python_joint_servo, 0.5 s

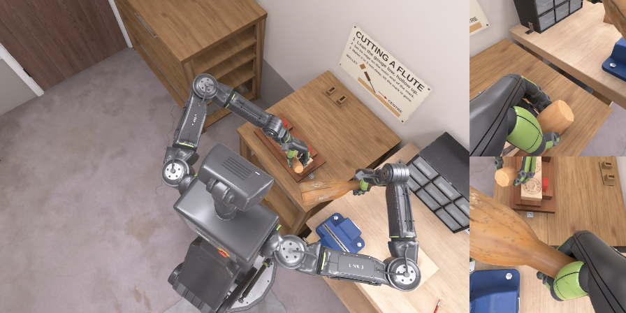R joints 96 69 -85 104 105 -87 -2, 403 -309 1069, -41 -14 -90, 66 63 -40, 0, tips 14 46 120, 21 43 123, 4 44 123, -12 47 122, -27 47 108. L joints 104 24 -118 106 94 -23 46, 410 -66 986, -34 -29 -89, -72 69 5, 32, tips 10 -20 124, 20 -67 126, 4 -67 125, -13 -65 121, -27 -62 109. Torso joints 463. Base. Camera -173 -203 2278, 33 26 -91, 59 -81 -2
right.servo_j([1.677, 1.200, -1.489, 1.812, 1.825, -1.516, -0.038])
right.gripper.move(0.000)
right.move_thumb(0.014, 0.046, 0.120)
right.move_index(0.021, 0.043, 0.123)
right.move_middle(0.004, 0.044, 0.123)
right.move_ring(-0.012, 0.047, 0.122)
right.move_little(-0.027, 0.047, 0.108)
left.servo_j([1.807, 0.419, -2.065, 1.853, 1.632, -0.398, 0.795])
left.gripper.move(0.032)
left.move_thumb(0.010, -0.020, 0.124)
left.move_index(0.020, -0.067, 0.126)
left.move_middle(0.004, -0.067, 0.125)
left.move_ring(-0.013, -0.065, 0.121)
left.move_little(-0.027, -0.062, 0.109)
torso.move(0.463)
base.move(0.000, 0.000, 0.000)

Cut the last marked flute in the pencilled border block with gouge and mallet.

right.servo_j([1.676, 1.199, -1.486, 1.798, 1.845, -1.521, -0.047])
right.move_thumb(0.027, 0.080, 0.098)
right.move_index(0.017, 0.012, 0.099)
right.move_middle(0.005, 0.034, 0.117)
right.move_little(-0.027, 0.046, 0.109)
left.servo_j([1.796, 0.430, -2.043, 1.850, 1.666, -0.411, 0.718])
left.gripper.move(0.017)
left.move_thumb(0.017, -0.060, 0.110)
left.move_index(0.020, -0.044, 0.119)
left.move_middle(0.004, -0.056, 0.121)
left.move_ring(-0.012, -0.060, 0.119)
left.move_little(-0.027, -0.063, 0.109)
